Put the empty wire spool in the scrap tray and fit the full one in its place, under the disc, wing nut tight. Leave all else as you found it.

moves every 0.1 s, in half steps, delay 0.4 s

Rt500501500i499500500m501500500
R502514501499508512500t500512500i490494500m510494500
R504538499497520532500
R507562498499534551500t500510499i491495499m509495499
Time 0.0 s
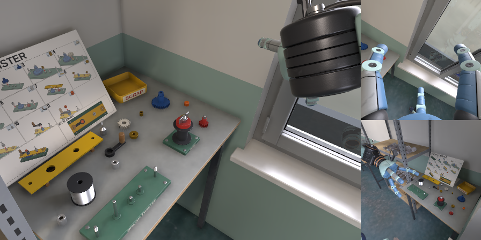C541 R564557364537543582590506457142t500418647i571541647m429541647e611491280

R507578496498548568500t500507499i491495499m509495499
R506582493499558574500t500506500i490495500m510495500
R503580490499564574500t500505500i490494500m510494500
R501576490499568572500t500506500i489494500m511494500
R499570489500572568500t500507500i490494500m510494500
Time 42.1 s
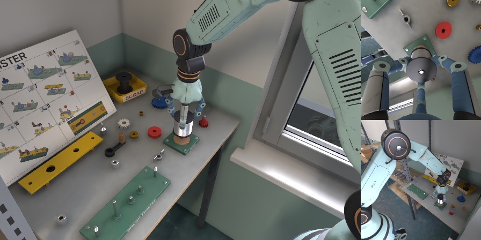C541 R515641410500600500508500600048t500470646i527517646m471518647e550518359

hold
hold
R501500498t500515495i480489491m520487492
R501498498t500501500i499500500m501500500
Rt500498500i502501500m498501500
Rt500496500i503502500m497501500
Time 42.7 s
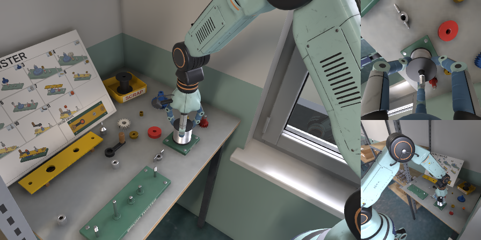C541 R515646410500600500508500600048t500470646i527517646m471518647e549520361

Rt500489500i508504500m492504500
Rt500487500i511505500m490505500
Rt500491500i508503500m494503500
R500498500i504501500
R500482500m500499500
R498462499
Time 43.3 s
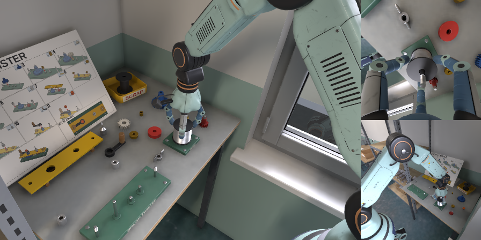C541 R515646409500600500508500600068t500459646i535521647m463522647e549520361

R500442500
R495434503500498500500
R474452509500492500500
R451482516500484500500
R435520522500478500500
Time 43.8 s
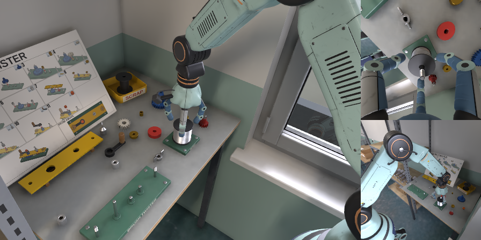C541 R515639409500600500508500600074t500455646i539522647m460523647e551516358

R428546524500478500500
R430562523500478500500
R440566519500480500500
R460564513502484501500
R479558506502490501500
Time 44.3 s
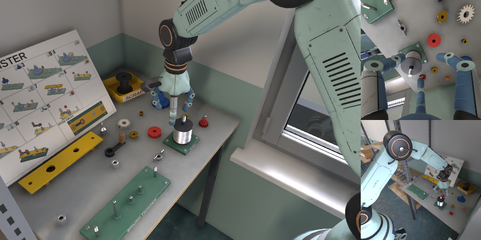C541 R502637414500600500493500600074t500455646i539522647m460523647e545522360

R493534502
R498516501
R500502500499500502500
hold
hold
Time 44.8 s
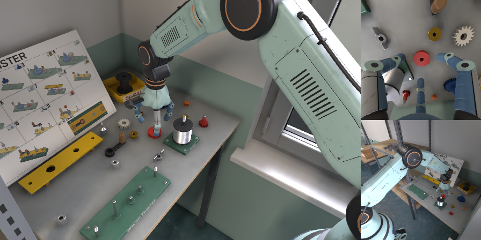C541 R492652417501600500481500598074t500455646i539522647m460523647e537536366

hold
R499510502t500505500i496498500m505498500
R499518502
R499526502t500505500i496498500m505497500
R500528500t500505500i496497500m505497500
R500524500t500505500i496497500m505497500
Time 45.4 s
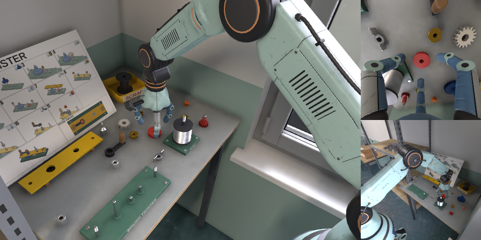C541 R492652417500600500481500598074t500456646i539522647m461522647e537536366

R500516500t500505500i495497500m505497500
R500510500t500505500i495498500m505497500
Rt500505500i495498500m505497500
Rt500505500i495498500m505497500
Rt500505500i495497500m505497499
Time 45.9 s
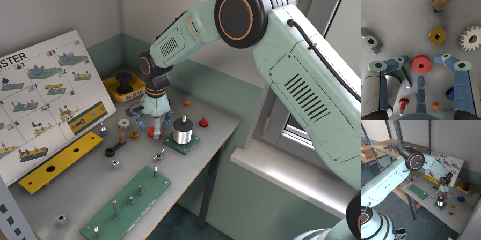C541 R492658417500600500481500598059t500463646i534519647m468519647e536540367

Rt500505500i496497500m505497499
Rt500501500i499499499m502499499
Rt500511495i485491493m516491493
Rt500522490i472484484m528483484
Rt500529485i464480477m535479476
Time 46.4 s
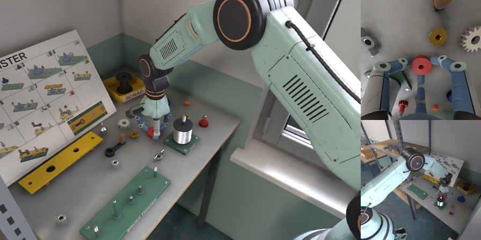C541 R492660417500600500481500598044t500471647i527516647m475515647e535540368

R500498500
R500488500
R500470500
R507438498500508500500
R514412494500516500500
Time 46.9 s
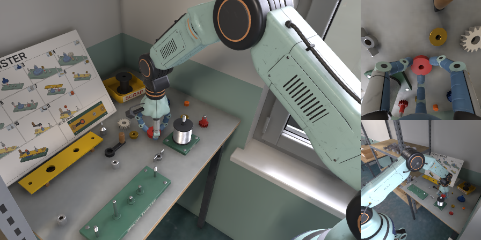C541 R492660417500600500481500598038t500473646i525514645m477514646e535540368

R533402489500520500500
R551406484500522500500
R567418479500522500500
R579434474499522498500
R572468476499516498500
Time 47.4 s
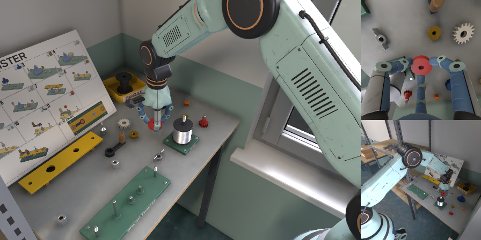C541 R494645416500600500489500599038t500474646i525514645m477514646e541528362

R555496483498510499500
R528508492
R509506499501502498500
hold
hold
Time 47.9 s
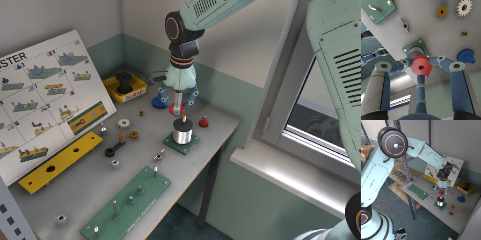C541 R512629410500600500506500600038t500474646i525514645m477514646e553513354

hold
R504506501
R506512502
R504514501
R500516500
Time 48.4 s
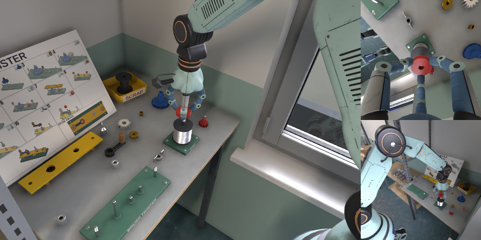C541 R515630410500600500508500600038t500474646i525514645m477514646e553512354

R500524500
R500530500
R500532500i465482478m533479477
R500530500
R500520500
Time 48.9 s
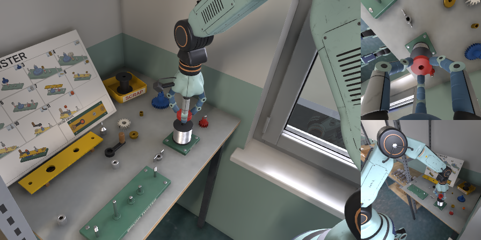C541 R515633410500600500508500600038t500474646i525514645m477514646e553514355

R500512500
hold
hold
Rt500521491i473485486m527483485
R500500500t500507497i490494496m510494496
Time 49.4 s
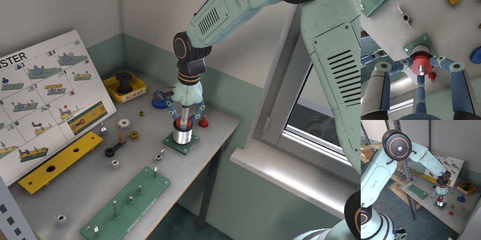C541 R515640410500600500508500600038t500474645i524515645m477513646e551517358

Rt500499500i501500500m499500500
Rt500497500i502502500m498501500
Rt500496500i503502500m496502500
R500496500
R496472499m497502500
R494446498499498502500t500498500i501500500m498501500
R492436493500484500500t500497500i502500500m498501500
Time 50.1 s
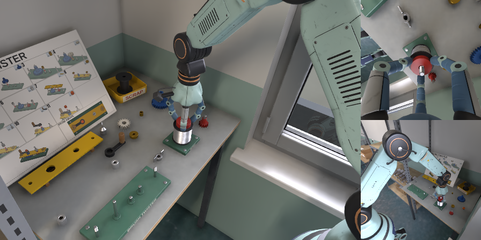C541 R515640410500600500508500600044t500471646i527516646m474515646e551517358

R487440488500470500500t500497501
R475458473500464500500i501501501
R465482462500462500500
R458502454498462499500
R458514454498462499500
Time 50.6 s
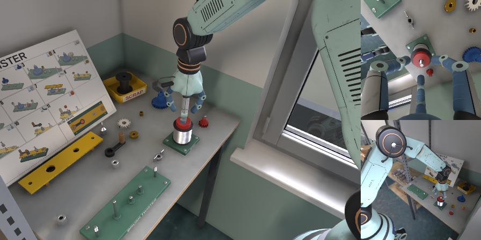C541 R514629409500600500500500600051t500466646i529517646m471517646e553513355

R462526459500462500500
R467536465500464500500
R474546469500464500500
R478554477500462500500
R484558483500462500500
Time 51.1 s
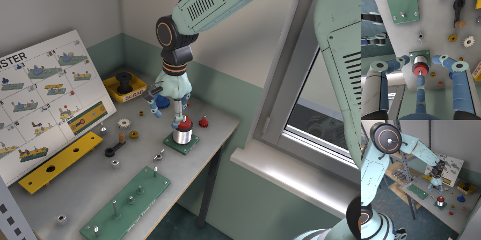C541 R503628397500600500462500592054t500465647i530518647m470517646e549511349

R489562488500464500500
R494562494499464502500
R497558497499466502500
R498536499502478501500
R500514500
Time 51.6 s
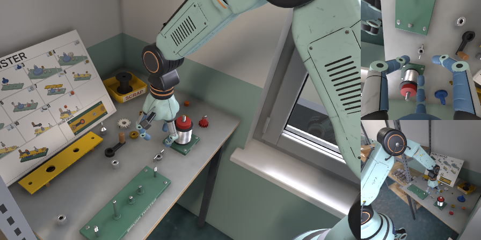C541 R498643391501600500432500574054t500465647i530518647m470517646e542518351

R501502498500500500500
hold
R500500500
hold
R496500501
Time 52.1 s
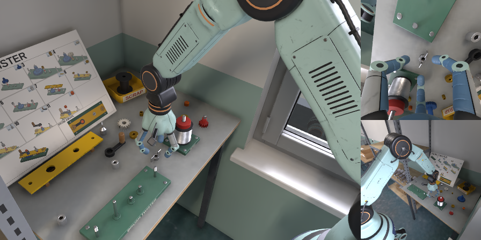C541 R497651391500600500421500561054t500465647i530518647m470517646e539522354

R475500501500494500500
R454498499500488500500
R448498499500488500500
R456500499500490500500
R475500499500494500500
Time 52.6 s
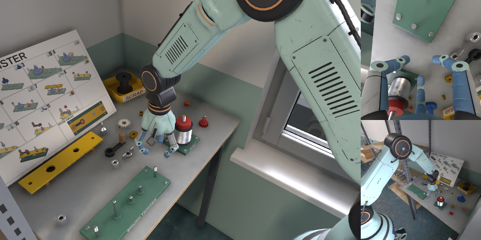C541 R496651391500600500421500561053t500465647i530518647m470517646e539522354

R492502500
hold
hold
hold
R475498501
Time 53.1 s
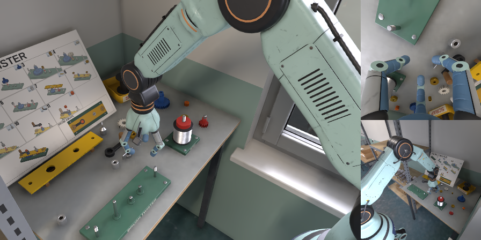C541 R486651391501600500416501554053t500465647i530518647m470517646e533526353

R449498501499502502500
R446500500
R454500501500502500500
R473500500
hold
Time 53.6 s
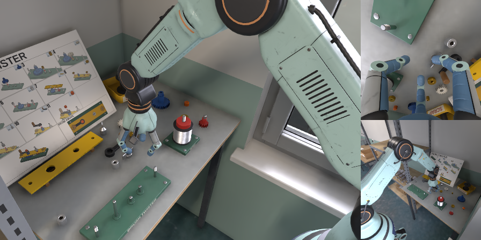C541 R483651391500600500416500554053t500465647i530518647m470517646e533527353

hold
hold
R498512501t500505500i495497500m504498500
R498522501502498501500
R498530501t500505500i495497500m504498500
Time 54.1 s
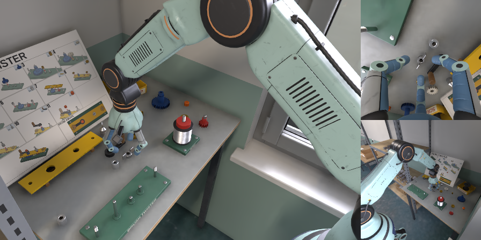C541 R475651391500600500417500555053t500465647i530518647m470517646e528532353

R498532499500498500500t500505500i495497500m504498500
R498528499t500505500i495497500m504498500
R500520500t500505500i495497500m504498500
R500510500t500505500i495497500m504498500
R500506500t500505500i495497500m504498500
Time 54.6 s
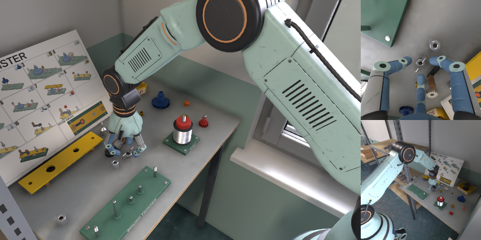C541 R474656391500600500416500555043t500471646i525515647m474515646e527534354

Rt500505500i495497499m504497500
Rt500505500i495497499m504497500
Rt500505500i495497500m504497500
Rt500505500i496497500m504498500
Rt500500499i496497500m502499500
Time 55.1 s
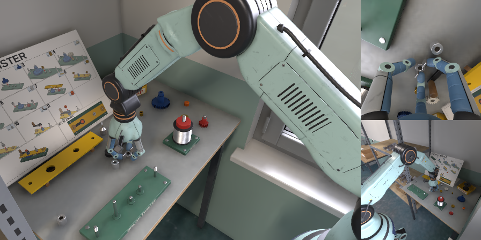C541 R474660391500600500416500554026t500480646i517510647m480512646e525537355

Rt500503498i497498498m503498498
Rt500509496i490494494m510493494
Rt500514494i485491490m516490491
Rt500511495i488493493m513492493
hold
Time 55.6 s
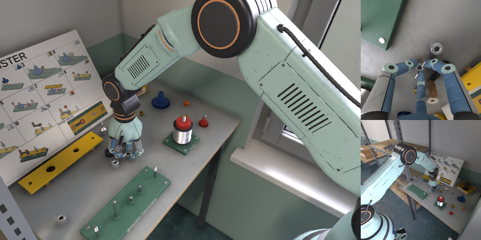C541 R474660391500600500416500554018t500483647i513508647m483510647e525537355

Rm512491494
R500496500
R500486500
R502470501500498500500
R506442502500494500500
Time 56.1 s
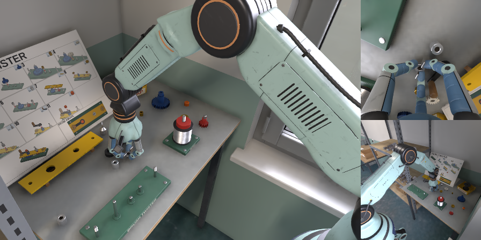C541 R474660391500600500416500554015t500485646i511507646m484510646e525537355

R513420506500490500500
R529410513500486500500
R548414521500486500500
R566428531500486500500t500511495i488494493m513490492
R579446537500486500500t500512494i486493492m515489491
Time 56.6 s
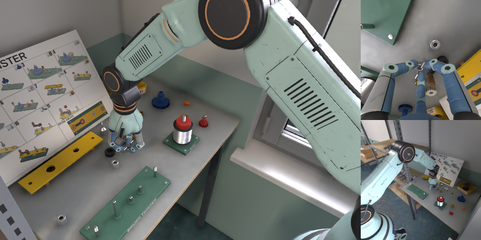C541 R475648392500600500414499551015t500484646i511507646m484509646e529530353

R586464541501486498500t500514493i484491490m517488489
R592474543501486498500t500515493m518488489
R593480543499486498500i484491490
R588484541501486498500
R570500532500490500500
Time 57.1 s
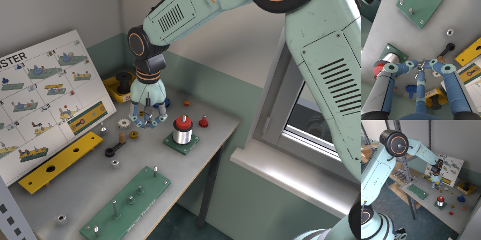C541 R493631400499600501408499539015t500485646i511507646m484509646e544516351

R548514521500494500500
R524514511
R507508504
R500504500501500498500
hold
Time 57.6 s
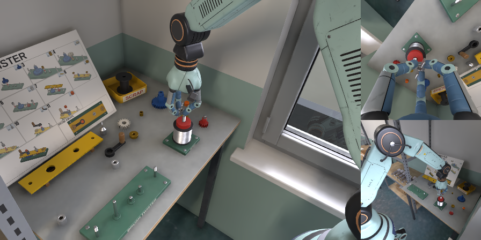C541 R513629409499600500404499529015t500485646i511507646m484509646e553512353

Rm517487489
hold
hold
R499502498
R500504494
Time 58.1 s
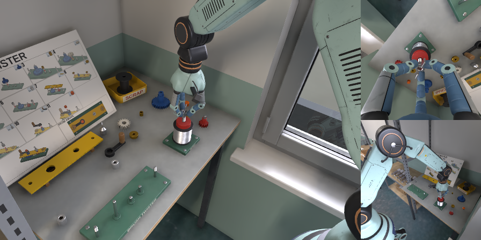C541 R515631410500600500404500529015t500485646i511507646m484509646e553513355

R499506496
R500508500
R500510500
R500508500
hold
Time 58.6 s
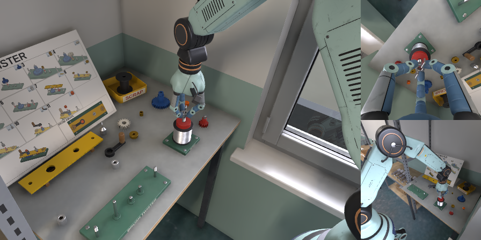C541 R515631409500600500404500529015t500485646i511507645m484509646e553513355

hold
hold
Rt500515492i485492491
R501502498
R501508498
